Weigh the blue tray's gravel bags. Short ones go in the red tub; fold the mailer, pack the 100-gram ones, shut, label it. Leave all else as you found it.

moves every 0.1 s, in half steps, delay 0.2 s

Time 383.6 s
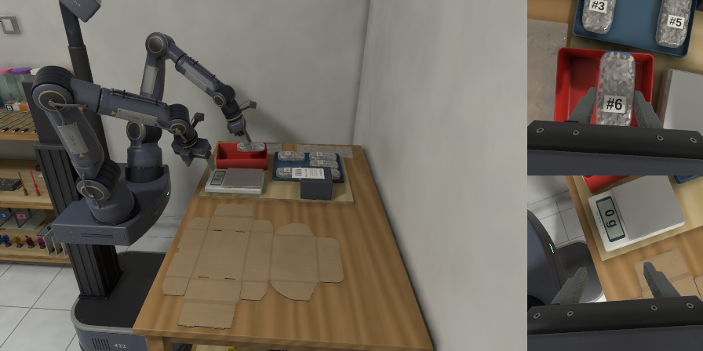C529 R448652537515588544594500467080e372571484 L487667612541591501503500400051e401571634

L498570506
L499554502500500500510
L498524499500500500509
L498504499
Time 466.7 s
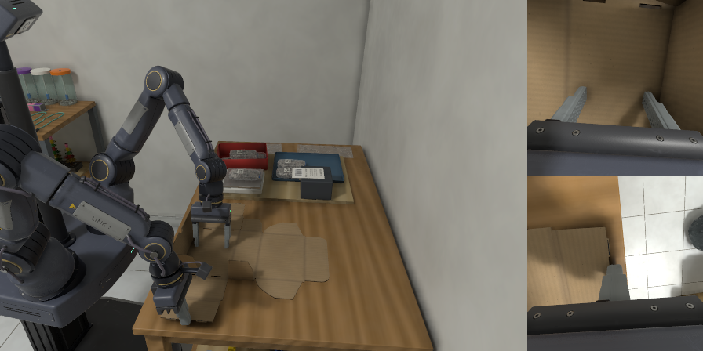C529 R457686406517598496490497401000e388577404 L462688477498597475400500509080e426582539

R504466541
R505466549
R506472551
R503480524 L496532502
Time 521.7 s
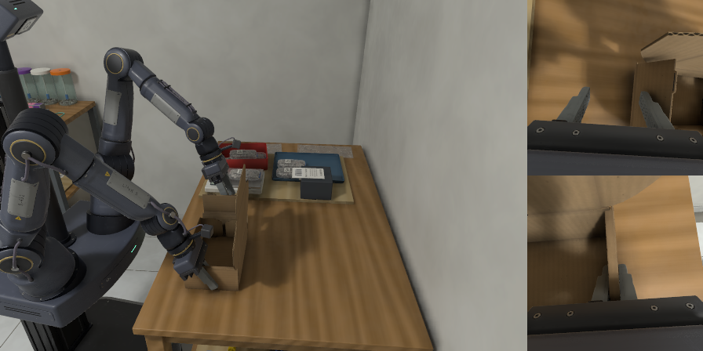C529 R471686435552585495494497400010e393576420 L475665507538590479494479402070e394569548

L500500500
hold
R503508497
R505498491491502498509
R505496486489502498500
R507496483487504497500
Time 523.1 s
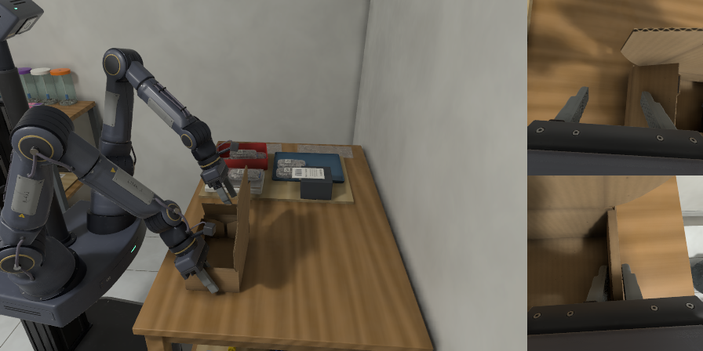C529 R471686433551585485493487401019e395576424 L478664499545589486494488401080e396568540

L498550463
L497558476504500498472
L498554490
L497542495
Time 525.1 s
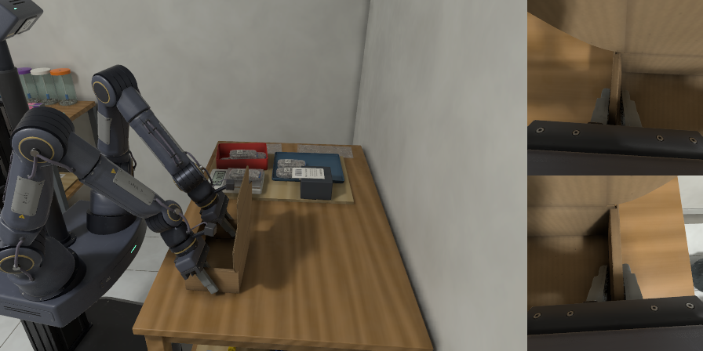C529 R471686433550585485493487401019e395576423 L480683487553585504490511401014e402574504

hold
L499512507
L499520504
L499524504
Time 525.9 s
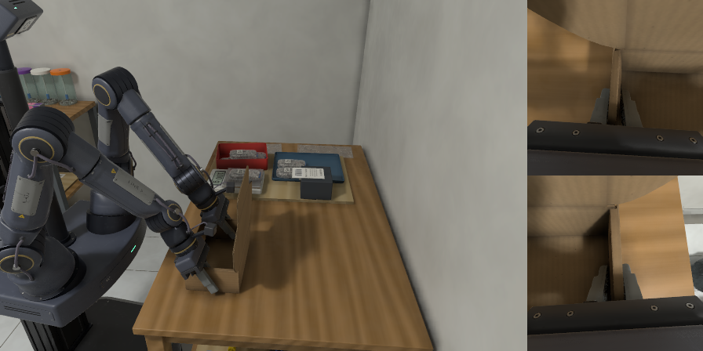C529 R471686433550585485493487401019e395576423 L480685487552585504490511401015e403575502

hold
hold
R504504498 L500508503
R503498497498502493505 L500498503503500497509
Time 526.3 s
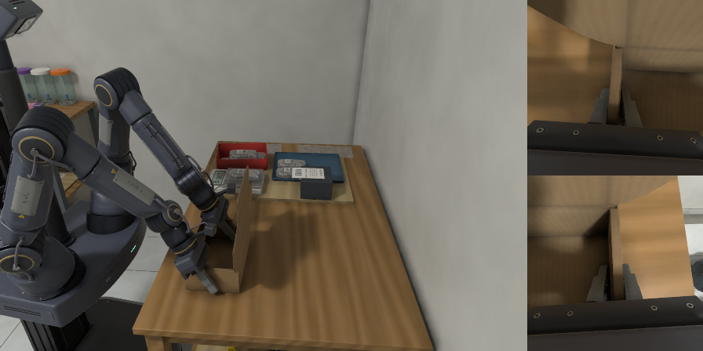C529 R471686433550585485493487401019e395576423 L480686487551586505490511401015e404575502

L500496503
R503498497
hold
hold
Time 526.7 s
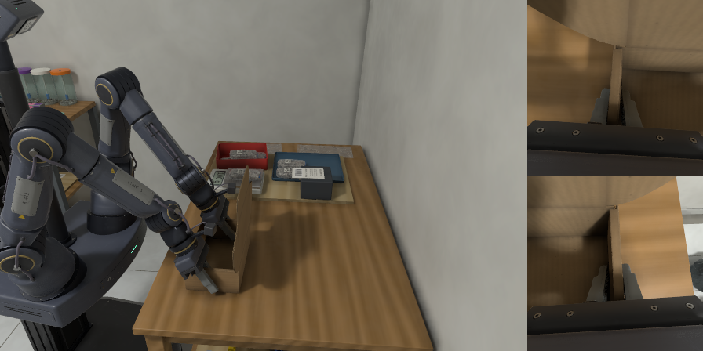C529 R471686433550585485493487401021e395576423 L480686487551586505491511401015e404575503

hold
R503496500 L500494500
R503460500 L500460500
R501422498 L499422502
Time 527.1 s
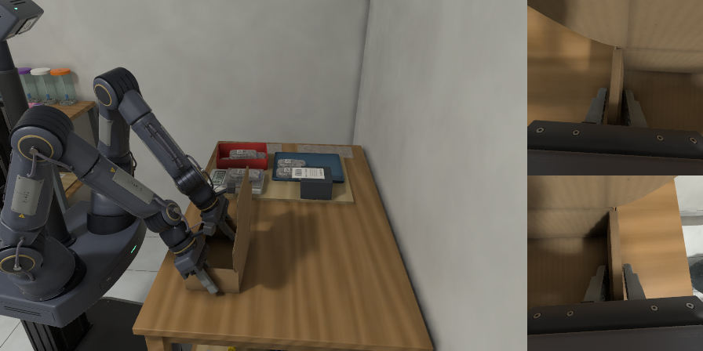C529 R471686433552584484492486401024e394576424 L480686488551586506491512401024e403575502

R497406497504504501500 L495404506
R497416495510510506503 L491410519499500502500
R498440490518514510500 L480436547493500508500
R496466483522520514500 L470466583491498511500
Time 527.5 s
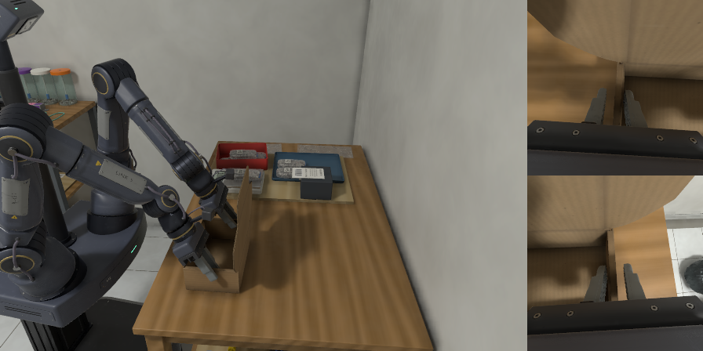C529 R471672432551584484491487401024e386573418 L480672488552585506491512401024e398570514

R494484471522526517500 L466488611492496512500
R496488483524524516500 L468492603491500511507
R496490483525524517500 L480494605492500509500
R496492486525522517503 L494498604495498506515
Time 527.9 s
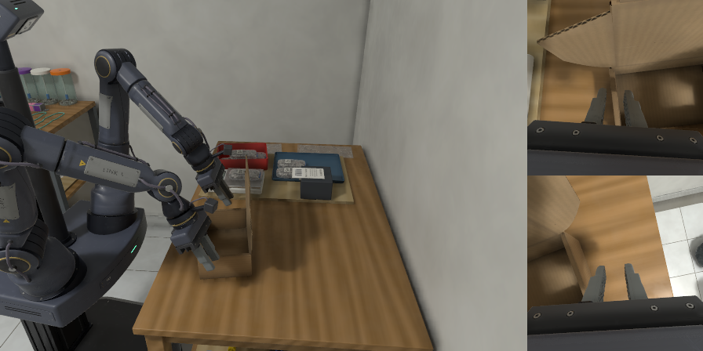C529 R471663429542591492478501402027e382573411 L475662503547589500490505401024e392567537

R498492485525522517500 L507502604497498503500
R496492483525524517500 L515504607499498502509
R496492483524524516500 L519504605
R496490486525522514500 L521502604500498500508
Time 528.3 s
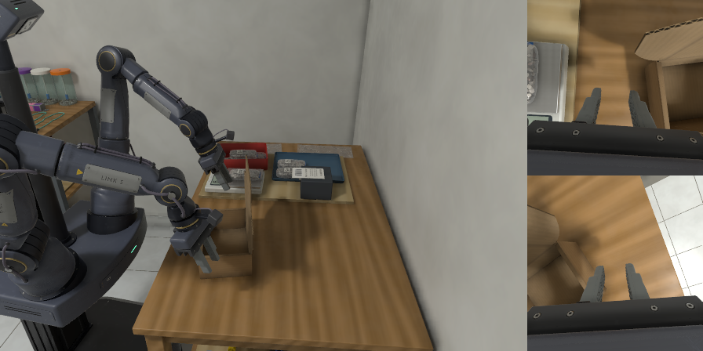C529 R471661426530595503461515409030e383574407 L473662525542591496491500400039e386569554

R496490486525522514500 L522502602
R498490485525524517504 L522504605503498500509
R499490486525524517500 L521504604
R498490487525522517505 L520502595
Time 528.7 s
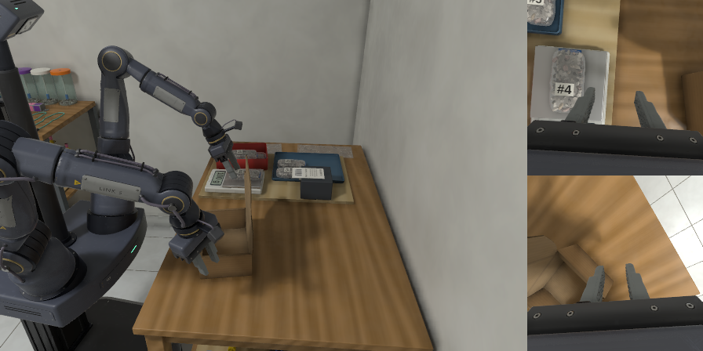C529 R470659423520596517444526422030e385576404 L478663548542591496492499400056e386570556

R498490487525522517500 L511502560
R501488487525522514506 L503500521
R502488486525524514500
R502490489525524517500
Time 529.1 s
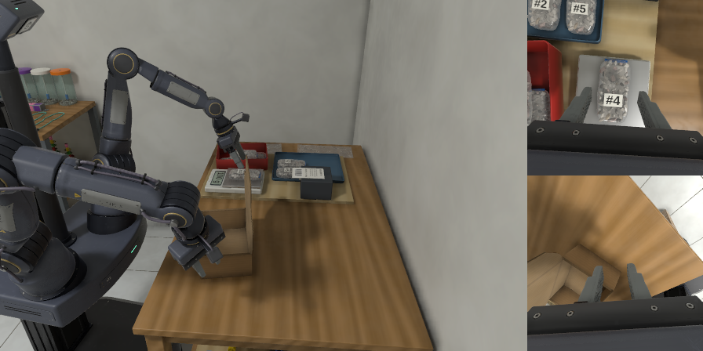C529 R470657420512594532428531438035e388579401 L482664567542591497493500400065e392570553

R505490488525524517500
R508490491524522516500
R509490492525522514500
R509490492525522514504
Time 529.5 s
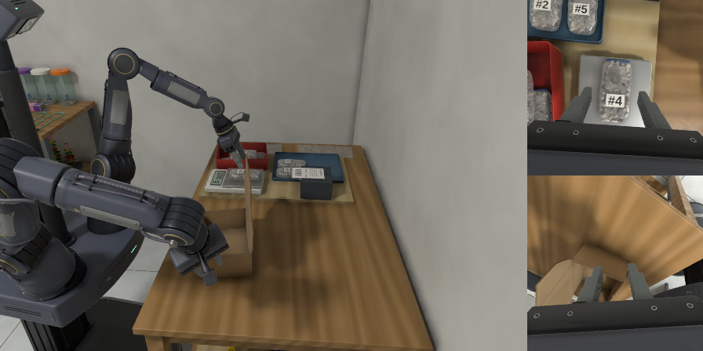C529 R471655417509588548415531458036e391582397 L482664567542591497492500400065e392570553

R512490492525522517500
R514490493525522517505
R515490495526524515500
R517490496525524514506
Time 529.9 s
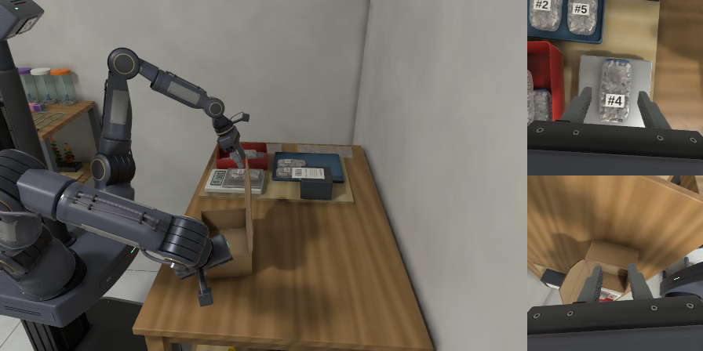C529 R474653416508578562406526479036e395586394 L482664567542591497492500400065e392570553

R520490496524522516500
R520490496525522517500
R518490495525524514500
R519490493525524514500
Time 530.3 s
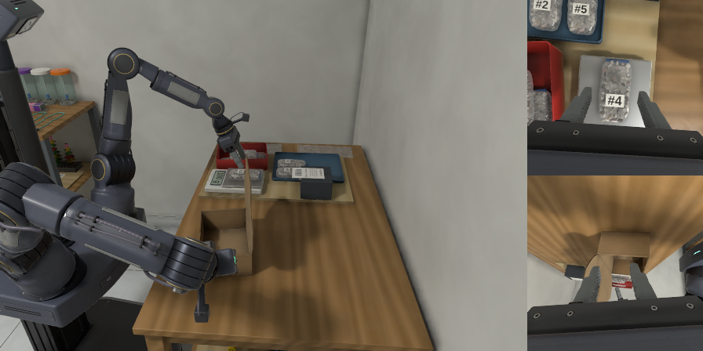C529 R478651415511567574401517500042e398591391 L482664567542591497492500400065e392570553

R521490494525522517500
R520492496524520516503
R511494496515514508500
hold
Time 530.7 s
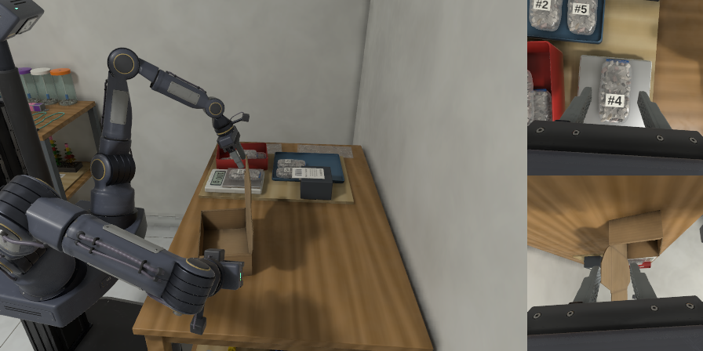C529 R483649413517554583402503519042e401595387 L482664567542591497492500400065e392570553

hold
R499498502
hold
hold
hold
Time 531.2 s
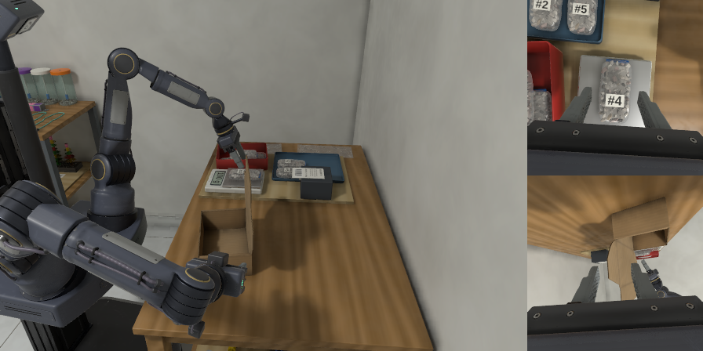C529 R484648413521549585403498525045e401596386 L482664567542591497492500400065e392570553

hold
hold
R496498502
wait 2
R499500502
hold
L498512499
L500536497
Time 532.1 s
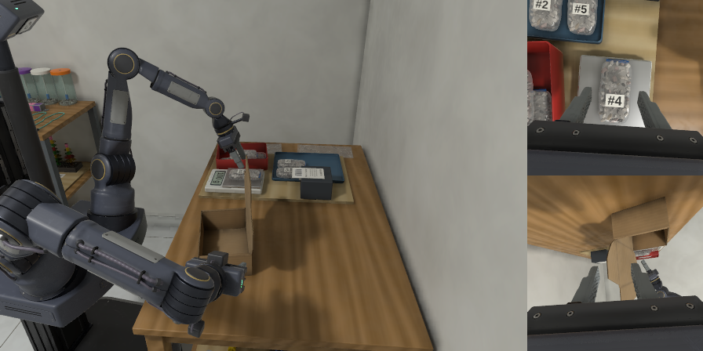C529 R484648413521549585403498525045e401596386 L482664567542591497492500400065e392570553

L498552499
L497558500
L497544500
L497520500
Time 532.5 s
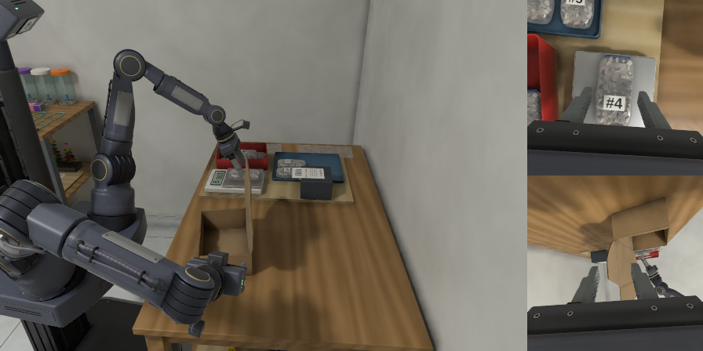C529 R484648413521549585403498525045e401596386 L482672566542591497492500400065e396571552

hold
hold
L500498500500498500483
hold
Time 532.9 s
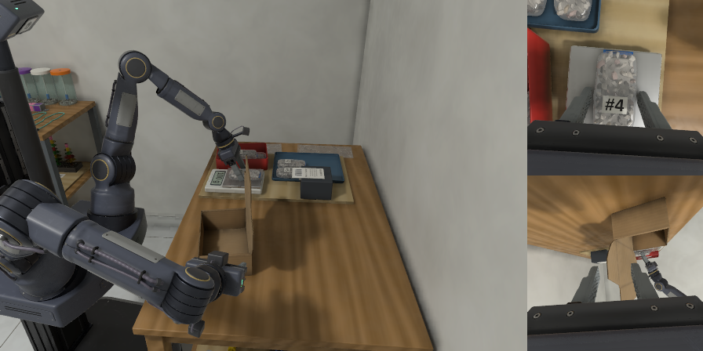C529 R484648413521549585403498525045e401596386 L482676566542591497492500400065e400572551

hold
hold
hold
L497500500
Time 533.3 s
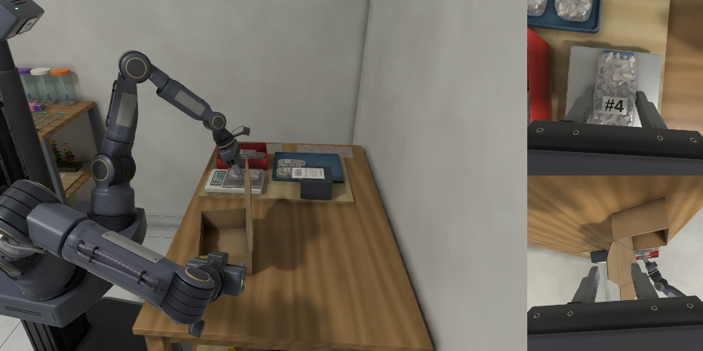C529 R484648413521549585403498525045e401596386 L482676566542591498493500400057e401572551

hold
hold
L497462500
L494428495
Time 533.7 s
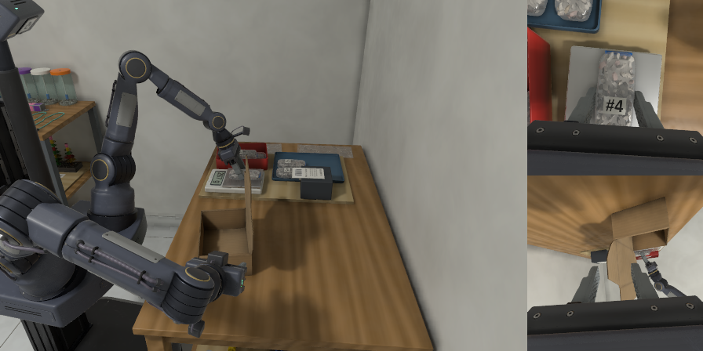C529 R484648413521549585403498525045e401596386 L482676566542591498493500400052e401572551

L485422471498498499500
L474442448498494499500
L464468426500490500500
L456488413500488500500
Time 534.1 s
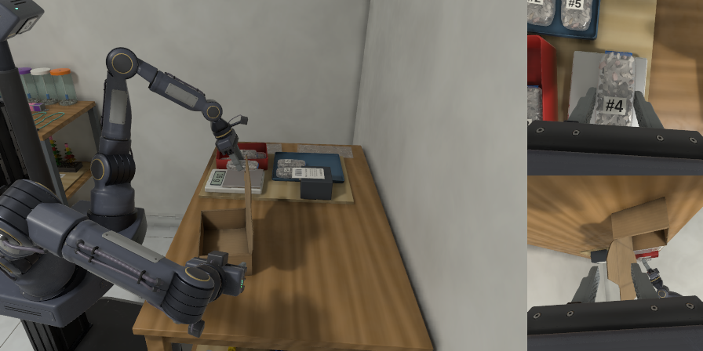C529 R484648413521549585403498525045e401596386 L480664562542591497494500400052e391570553

L453498408500488500500
L454498407500488500500
L456498408500490500500
L459498405500490500500
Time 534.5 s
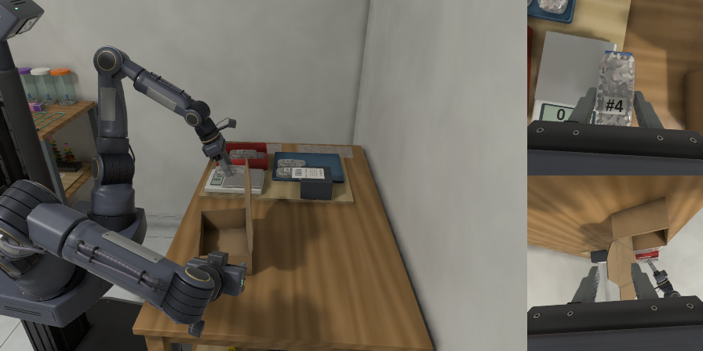C529 R484648413521549585403498525045e401596386 L471661543542591501502500400052e380571561

L471498403497490500500
L482500396497492500500
L498500397
L509498396
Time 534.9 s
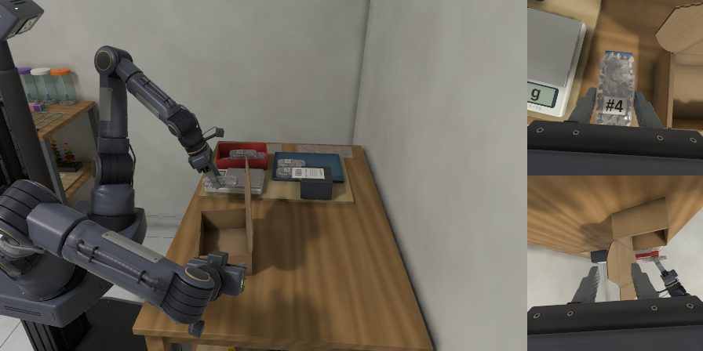C529 R484648413521549585403498525045e401596386 L464661523542591504510500400052e381571560

L516498400e540488412
L519498400
L519496397
L518498401
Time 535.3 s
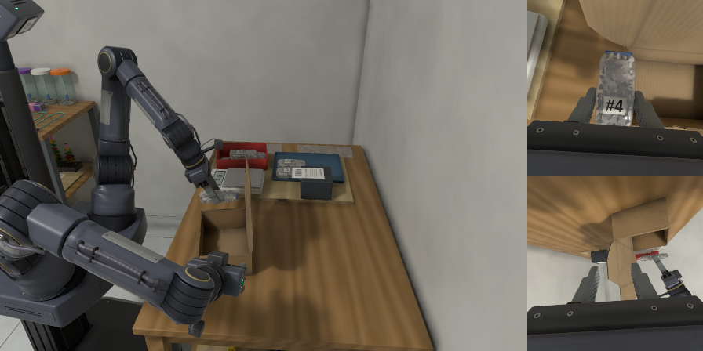C529 R484648413521549585403498525045e401596386 L466661500542591505511500401052e390568545

L519498400
L519500402
L518512407
L513524421
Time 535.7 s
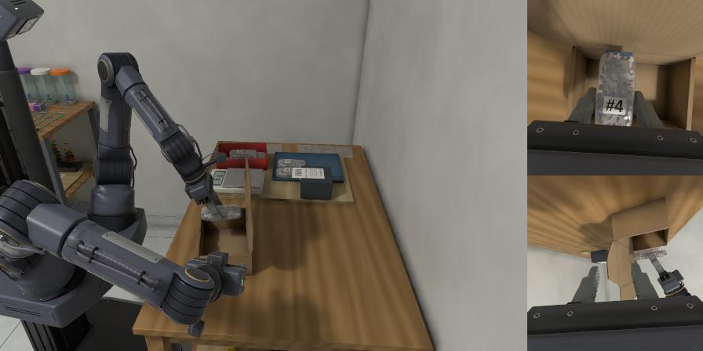C529 R484648413521549585403498525045e401596386 L470661478542591505511500401052e397568526

R499498502 L507518453
hold
hold
L499498504
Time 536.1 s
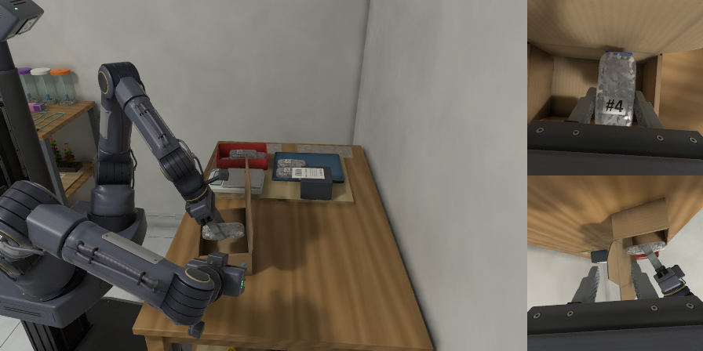C529 R484648413521549585403498525045e401596386 L473665464542591505510500401052e402572511

hold
hold
L499498504
hold
L499498504
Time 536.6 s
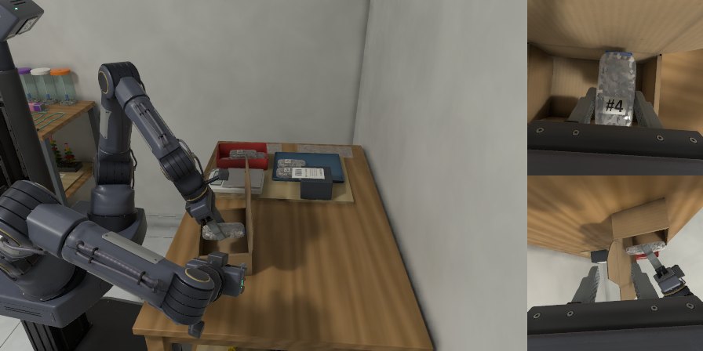C529 R484648413521549585403498525045e401596386 L473665464542591504510500401052e402572511

hold
hold
hold
L499530502
L499562502
